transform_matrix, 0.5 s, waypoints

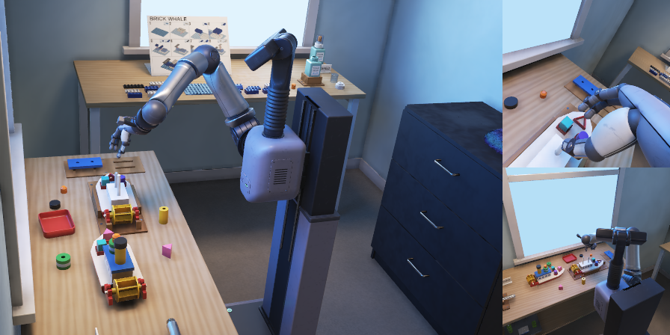R 505 -123 202, 39 7 -92, 14 -99 -1, 39, tips 12 13 105, 20 65 105, 6 65 105, -8 34 55. Base. Camera 757 1561 1063, -34 -82 -46, -94 33 11
matrix: 0.911 0.145 0.387 0.505 0.128 -0.989 0.070 -0.123 0.393 -0.014 -0.919 0.202; gripper: 0.039; thumb: 0.012 0.013 0.105; index: 0.020 0.065 0.105; middle: 0.006 0.065 0.105; ring: -0.008 0.034 0.055
base: 0.000 0.000 0.000

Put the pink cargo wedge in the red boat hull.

matrix: 0.737 0.662 0.132 0.451 0.650 -0.749 0.126 0.028 0.182 -0.007 -0.983 0.148; ring: -0.008 0.034 0.056
